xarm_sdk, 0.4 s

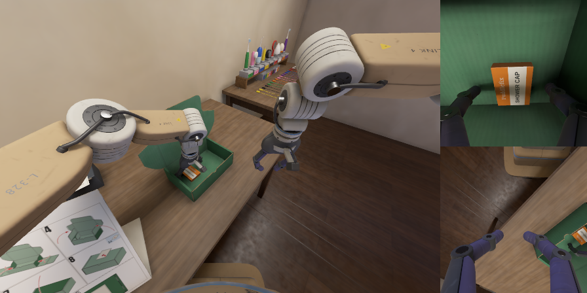R 391 -153 191, 10 0 -99, 0 100 0, 31, tips 0 -24 146, 0 23 147. L 501 138 18, 14 17 -97, -77 64 0, 102, tips 0 58 145, 0 -61 146. Base. Head 0 44. Camera 108 -1 558, 72 0 -70, 0 -100 0
right.set_servo_cartesian([390.5, -152.9, 191.3, 179.9, 5.9, -179.7])
right.set_gripper_position(208)
right.move_thumb(0.0, -24.2, 145.7)
right.move_index(0.0, 23.2, 146.6)
left.set_servo_cartesian([501.0, 137.7, 18.1, -180.0, 13.0, -129.6])
left.set_gripper_position(687)
left.move_thumb(0.0, 57.6, 144.9)
left.move_index(0.0, -61.0, 146.2)
base.move(0.0, 0.0, 0.0)
head.move(0.1, 44.0)

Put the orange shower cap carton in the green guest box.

right.set_servo_cartesian([390.5, -152.8, 191.4, 180.0, 5.9, -179.7])
right.set_gripper_position(212)
right.move_thumb(0.0, -24.1, 145.6)
right.move_index(0.0, 23.5, 146.7)
left.set_servo_cartesian([500.6, 138.2, 17.9, -180.1, 13.1, -129.6])
left.set_gripper_position(622)
left.move_thumb(0.0, 49.6, 145.8)
left.move_index(0.0, -58.1, 147.5)
base.move(0.0, 0.1, 0.0)
